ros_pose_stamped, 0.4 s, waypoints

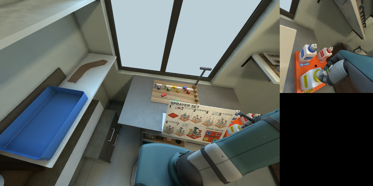R 393 -461 170, -1 -3 -100, 59 -81 2, 9, tips 15 30 124, 15 64 126, 6 43 73. Base. Camera 14 187 855, 60 11 -79, 19 -98 0
pose: {position: {x: 0.3928, y: -0.4614, z: 0.1700}, orientation: {x: 0.951, y: 0.310, z: -0.008, w: 0.014}}
gripper: {position: 0.0092}
thumb: {thumb_x: 0.0152, thumb_y: 0.0295, thumb_z: 0.1242}
index: {index_x: 0.0153, index_y: 0.0641, index_z: 0.1257}
middle: {middle_x: 0.0063, middle_y: 0.0433, middle_z: 0.0735}
base: {forward: 0.0000, left: 0.0000, turn_left: 0.000}

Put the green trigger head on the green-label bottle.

pose: {position: {x: 0.4060, y: -0.4542, z: 0.1837}, orientation: {x: 0.951, y: 0.310, z: -0.007, w: 0.014}}
gripper: {position: 0.0134}
thumb: {thumb_x: 0.0152, thumb_y: 0.0265, thumb_z: 0.1242}
index: {index_x: 0.0153, index_y: 0.0671, index_z: 0.1257}
middle: {middle_x: 0.0060, middle_y: 0.0434, middle_z: 0.0741}
